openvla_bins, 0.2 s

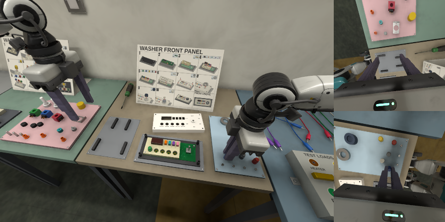R 208 146 440, 0 71 70, -14 70 -70, 12. L -289 -12 443, 0 71 70, 14 -70 70, 77. Base. Camera 452, 0 -71 -70

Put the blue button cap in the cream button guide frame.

127 119 120 128 129 129 17 128 128 128 128 128 128 153 128 128 128
